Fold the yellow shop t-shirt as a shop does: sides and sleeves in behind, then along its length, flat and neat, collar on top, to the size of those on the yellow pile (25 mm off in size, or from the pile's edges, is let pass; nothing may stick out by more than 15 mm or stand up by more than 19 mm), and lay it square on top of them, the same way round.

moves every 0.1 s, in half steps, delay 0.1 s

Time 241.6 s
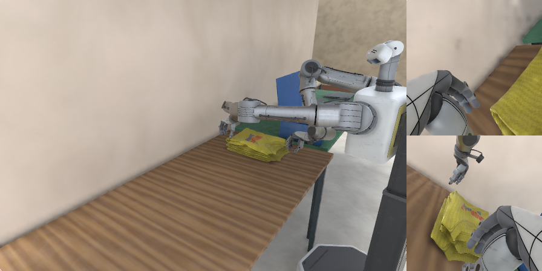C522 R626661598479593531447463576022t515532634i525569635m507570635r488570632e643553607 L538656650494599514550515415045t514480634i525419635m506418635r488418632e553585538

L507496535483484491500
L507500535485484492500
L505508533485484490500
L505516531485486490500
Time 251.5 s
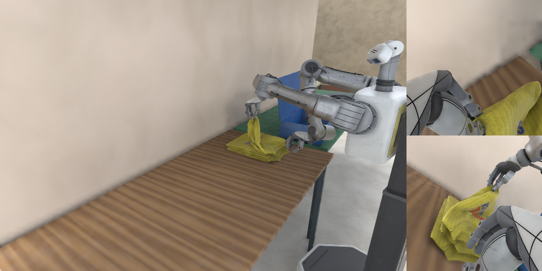C522 R626661598479593531447463576022t515532634i525569635m507570635r488570632e643553607 L579632666500600500585500447003t516463635i525446636m506443636r489449632e578564568

Lt505460481
L504498499t505460481e499520504
Lt505460481e492544501
Lt505460481e488566500
Lt505460481e491568503
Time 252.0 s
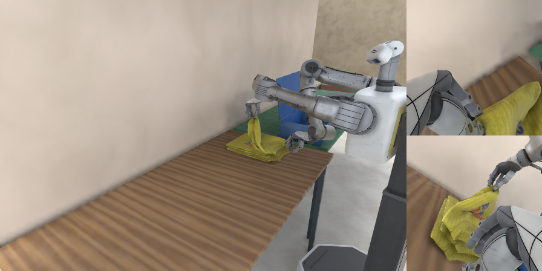C522 R626661598479593531447463576022t515532634i525569635m507570635r488570632e643553607 L580632666500600500584500447003t516463635i525446636m506443636r489449632e577568568

Lt505460481e496566501
Re503500507 L504498499500500502500t505460481e502568502
Lt505460481e508570503
Lt505460481e512568504
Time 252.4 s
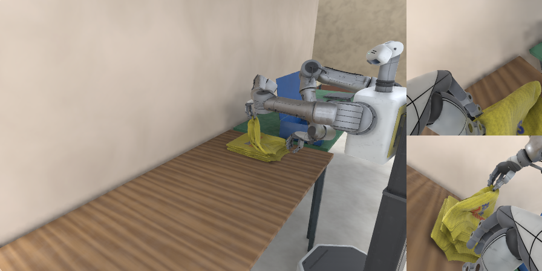C522 R626661598479593531447463576022t515532634i525569635m507570635r488570632e644553607 L579632666500600500584500446003t516463635i525446636m506443636r489449632e575582568

Lt505460481e516568504
Lt505460481e519566505
L504498501499498504500t505460481
L504498501497498508500t505460481
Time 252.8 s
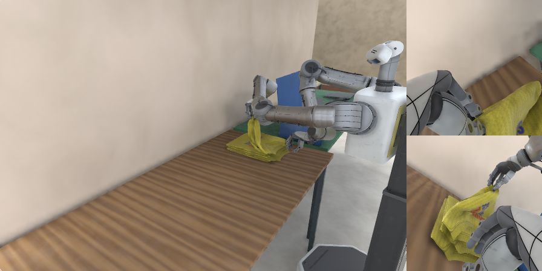C522 R626661598479593531447463576022t515532634i525569635m507570635r488570632e643553607 L579632666500600500585499447003t516463635i525446636m506443636r489449632e578596568

L506494501494498513500t505460481
L508494503489496519500t505460481e524464526
L509494505487496522500t505460481e532454531
L509492505487496522500t505460481e536452532
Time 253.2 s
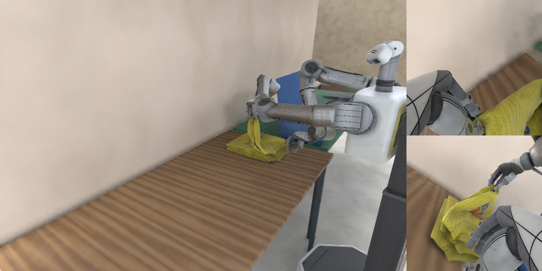C522 R626661598479593531447463576022t515532634i525569635m507570635r488570632e644553607 L579632666490599493586506449003t516463635i525446636m506443636r489449632e581593571

L508492503486496524500t505460481e538454530
L508492503486494524500t505460481e548458533
L510494503486494524500t505460481e554466534
L507492505486496524500t505460481e555474535
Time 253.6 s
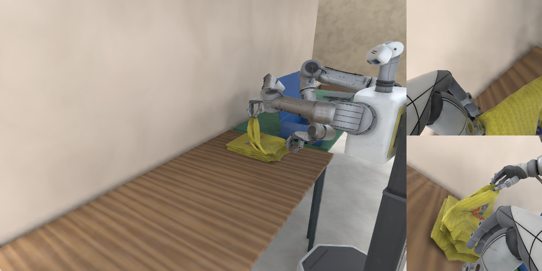C522 R626661598479593531447463576022t515532634i525569635m507570635r488570632e644554607 L580631667475595484586514450003t516463635i525446636m506443636r489449632e589583578

L507494505486496524500t505460482
L508494503486494524500t505460482
L508496501487494522500t505460481
L506496503487496522500t505461481
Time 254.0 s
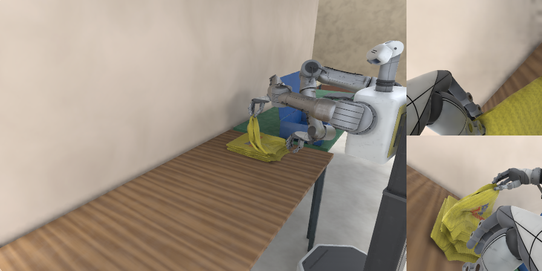C522 R626661598479593531447463576022t515532634i525569635m507570635r488570632e643553607 L581630668460587473584524451003t516463635i525445636m506443636r489449632e601579584

L506496501489498519500t505461481
L506494501494498515500t505461482
L502496498497498510500t505461482
Lt505461482
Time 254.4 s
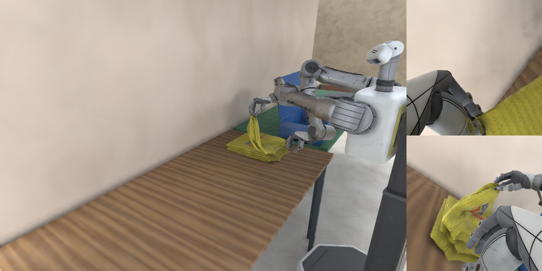C522 R626661598479593531447463576022t515532634i525569635m507570635r488570632e643553607 L581629668449579465582531451003t516463635i525445636m507443636r489449632e612580588

Lt505461482
Lt505461482
Lt505461482
Lt505461482
Lt505461482
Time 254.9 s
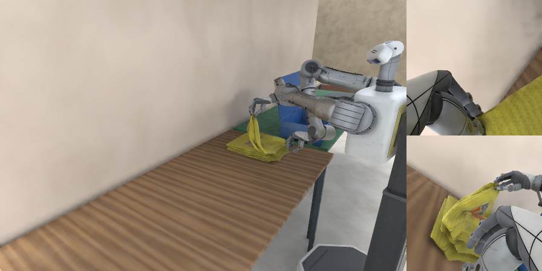C522 R626661598479593531447463576022t515532634i525569635m507570635r488570632e643553607 L581629668448577464581532451003t516463635i525445636m507443636r489449632e614580588

L501498494t505461482
Lt505461482
Lt505461482
Lt505461482
Lt505461482
Lt505461482
Lt505461482
Lt505461482
Lt505461482
Lt505461482
Lt505461482
Lt505461482
Lt505461482
Lt505461482
Lt505461482
Lt505461482
Lt505461482
Lt505461482
Lt505461482
Lt505461482
Lt505461482
Lt505461482
Lt505461482
Lt505461482
Lt505461482
Lt505461482
Lt505461482
Lt505461482
Lt505461482
Lt505461482
Lt505461482
Lt505461482
Lt505461482
Lt505461482
Lt505461482
Lt505461482
Lt505461482
Lt505461482
Lt505461482
Lt505461482
Lt505461482
Lt505461482
Lt505461482
Lt505461482
Lt505461482
Lt505461482
Lt505461482
Lt505461482
Lt505461482
Lt505461482
Lt505461482
Lt505461482
Lt505461482
Lt505461482
Lt505461482
Lt505461482
Lt505461482
Lt505461482
Lt505461482
Lt505461482
Lt505461482
L505496497502502502500t505461482
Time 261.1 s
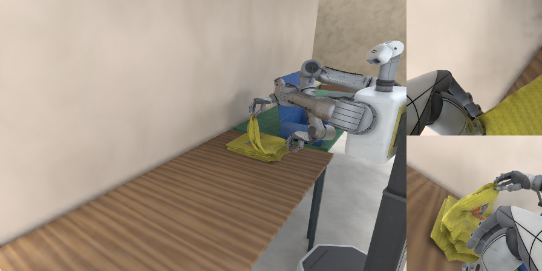C522 R626661598479593531447463576022t515532634i525569635m507570635r488570632e643553607 L581629668448577464581532451003t516463635i525445636m507443636r489449632e613580588

L510496498503504505500t505461482
L516496498505506507500t505461482
Re501500504 L522496499507508509500t505461482e502498500
L528498500506508513500t505461482m499514493e506496503
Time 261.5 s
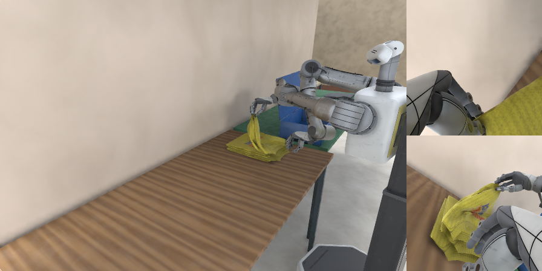C522 R626661598479593531447463576022t515532634i525569635m507570635r488570632e644553607 L583629668445577467579535450003t516463635i525445636m507443636r489449632e612580588

L530496500506510513500t505461482e508496503
L526498500506508511500t505461482e510498503
L518498499505506509500t505461482e509498505
L506506499503504507500t505461482e506502503
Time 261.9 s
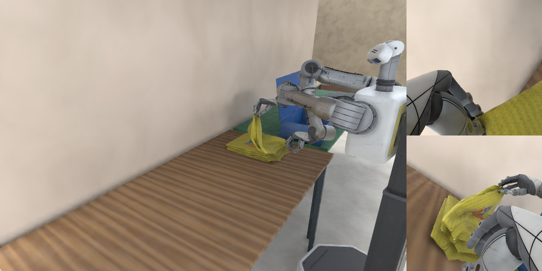C522 R626661598479593531447463576022t515532634i525569635m507570635r488570632e643554607 L588629669436573475572544447003t516463635i525445636m507442637r489449632e612579588

L489530494502502502500t505461482
L489522494t505461482
L507482497t505461482
L512472500t505461482
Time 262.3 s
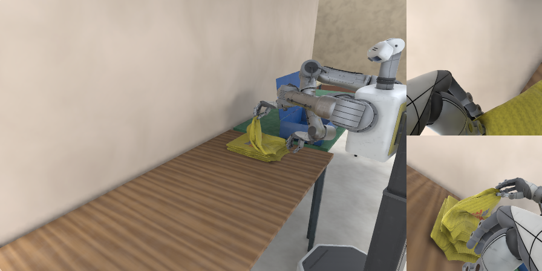C522 R626661598479593531447463576022t515532634i525569635m507570635r488570632e643554607 L587633669434571477570547446003t516463635i525445636m507442637r489449632e611580588

L497510495t505461482
L491520495t505461482
L504484499t505461482
L516464500t505461482
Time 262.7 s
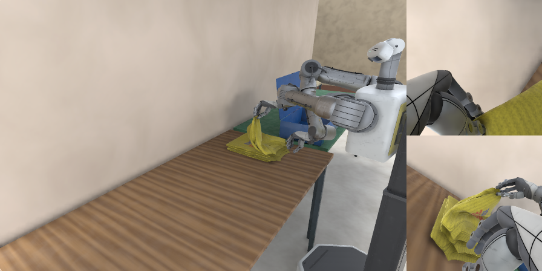C522 R626661598479593531447463576022t515532634i525569635m507570635r488570632e643553607 L587632669434571477570547446003t516463635i525445636m507442637r489449632e611580588

L514480498t505461482
Lt505461482
L500500498t505461482
Lt505461482
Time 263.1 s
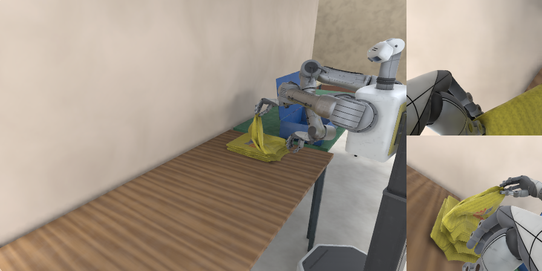C522 R626661598479593531447463576022t515532634i525569635m507570635r488570632e643553607 L589628670434571477570547446003t516463635i525445636m507442637r489449632e612577588

Lt505461482
Lt505461482
Lt505461482
Lt505461482
Lt505461482
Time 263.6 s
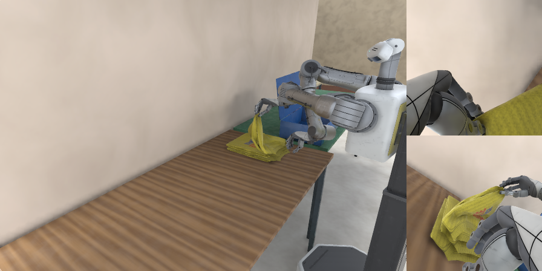C522 R626661598479593531447463576022t515532634i525569635m507570635r488570632e643553607 L589629670434571477570547446003t516463635i525445636m507442637r489449632e612577588

Lt505461482
L501498496t505461482
L495498495501500496500t505461482
L487496492499500492500t505461482
L479496489498500488500t505461482
L473498488498500486500t505461482e473488490
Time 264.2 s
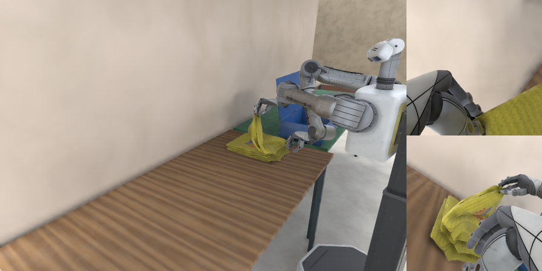C522 R626661598479593531447463576022t515532634i525569635m507570635r488570632e643553607 L587629669437574476572544445003t516463635i525445636m507442637r489449632e610576587

L470498487498498484500t505461482e479478491
L470496487498498484500t505461482e477480491
L470494487499498482500t505461482e468490485
L470500487499500482500t505461482
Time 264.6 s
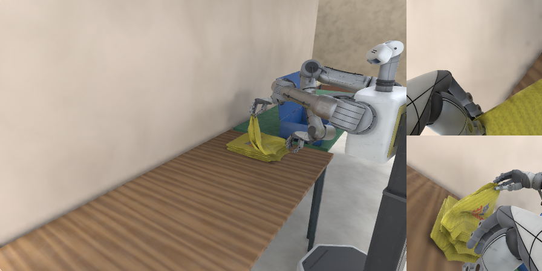C522 R626661598479593531447463576022t515532634i525569635m507570635r488570632e644553607 L581629667446580475577534446003t516463635i525446636m507442637r489449632e604572585

L467502489499500482500t505461482
L467502491498500484500t505460482
L469502491502502484500t505460482
L469504491504504484500t505460482
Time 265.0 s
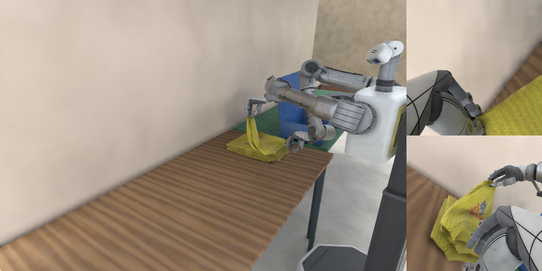C522 R626661598479593531447463576022t515532634i525569635m507570635r488570632e644553607 L574630665457587474580523445003t516463635i525446636m507443637r489449632e596571581

L469508491505504482500t505460481
L469510491505504482500t505460481
L467512493505504482500t505460481
L467512493506504485500t505460481
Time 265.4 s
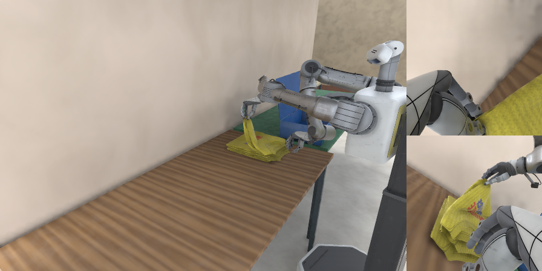C522 R626661598479593531447463576022t515532634i525569635m507570635r488570632e643553607 L568633664468592478581515443003t516463635i525446636m507443637r489449632e587572576

L469512493506504485500t505460481
L469516493505506482500t505460481
L469518493504506484500t505460481
L467522491504506484500t505460481
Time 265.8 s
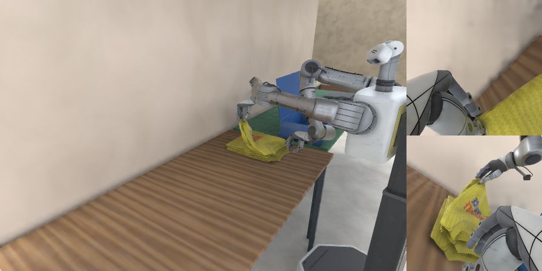C522 R626661598479593531447463576022t515532634i525569635m507570635r488570632e643553607 L560636663479596482580507441003t516463635i525446636m506443637r489449632e580575571

L467526493506508485500t505460481
L467530493506508485500t505460481
L471532494506508485500t505460481
L471534494506508487500t505460481
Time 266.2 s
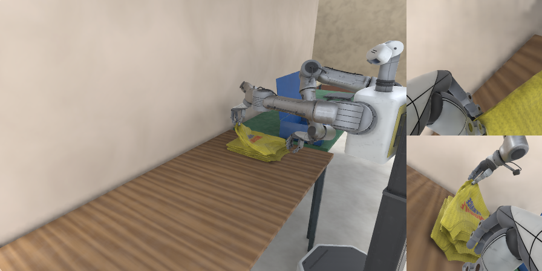C522 R626661598479593531447463576022t515532634i525569635m507570635r488570632e643553607 L554642662487598486578501437003t516463635i525446636m506443637r489449632e574579566

L475536494504508486500t505460481
L479538495504506486500t505460481
L481540493504504488500t505460481
L482540495503504490500t505460481
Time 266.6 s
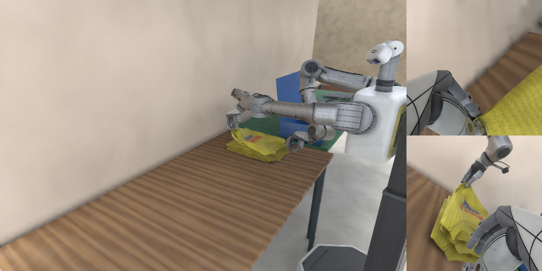C522 R626661598479593531447463576022t515532634i525569635m507570635r488570632e643553607 L548651661498599490574494433003t516463635i525446636m506443637r489449632e570586562

L484544496501504492500t505460481
L486546496501502492500t505460481
L490546497501502492500t505460481
L492542497503504492500t505460481
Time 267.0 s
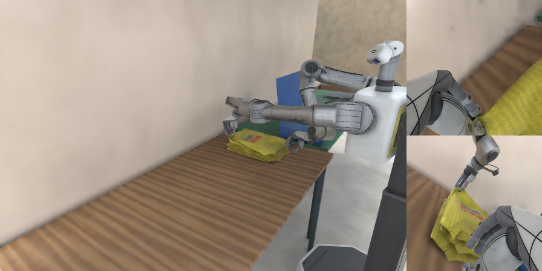C522 R626661598479593531447463576022t515532634i525569635m507570635r488570632e643553607 L544661661505599491572490431003t516463635i525446636m506443636r489449632e570593562

L497530495503502494500t505460481
L499518496t505460481
Lt505460481
L504500499500502500500t505460481
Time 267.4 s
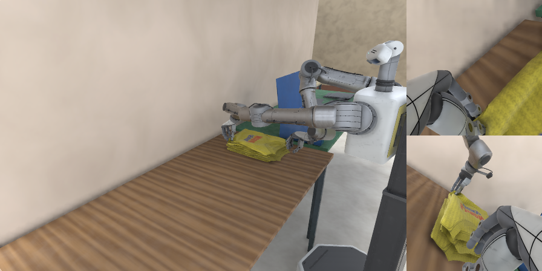C522 R625661598479593531447463576022t515532634i525569635m507570635r488570632e643553607 L543668660508599492570488430003t516463635i525446636m506443636r489449632e572597562

Lt505460481
L504498499500500500500t505460481
Lt505460481
Lt505460481
Lt505460481
Lt505460481
Lt505460481
Lt505460481
Lt505460481
Lt505460481
Lt505460481
Lt505460481
Lt505460481
Lt505460481
Lt505460481
L502502498t505460481
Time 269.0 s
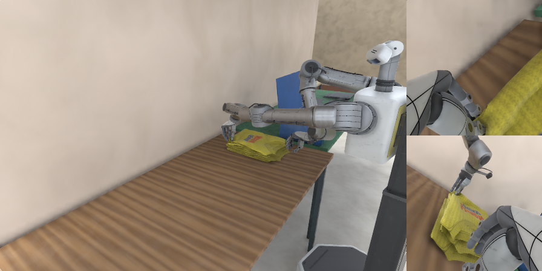C522 R626661598479593531447463576022t515532634i525569635m507570635r488570632e643553607 L543668661508599492570488430003t516463635i525446636m506443636r489449632e572598562

L504506501t505460481
L504508501t505460481
L502508500t505460481
L502506498t505460481
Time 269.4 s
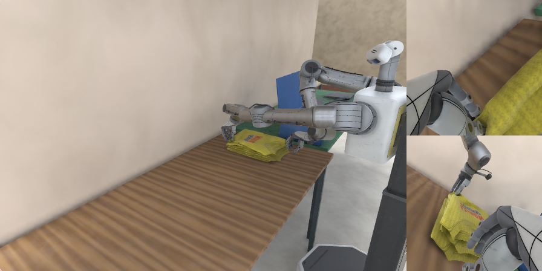C522 R626661598479593531447463576022t515532634i525569635m507570635r488570632e643553607 L543670661508599492570488430003t516463635i525446636m506443636r489449632e573598563

Lt505460481
Lt505460481
Lt505460481
Lt505460481
L502500498t505464484i495519491m499511494r500498500
L502500500t502481492i499502498m500499497r500488501
L502500500t499504498i500485500m500488499r500478500
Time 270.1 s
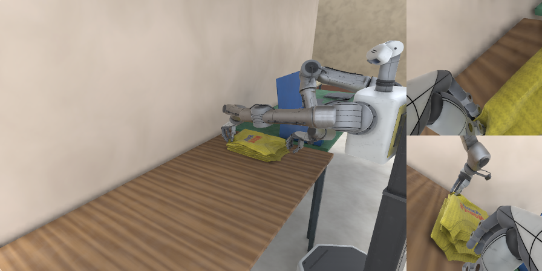C522 R626661598479593531447463576022t515532634i525569635m507570635r488570632e643553607 L543670661508599492570488430003t516463635i525446636m506443637r489449632e574599564

L500500500t498515499i500478500m500484499r500475501
L500498502t497519500i499481499m500484499r500486499
L500498502t497517500i499486499m500487500r500492499
L500496502t498511499i500495499m500494500
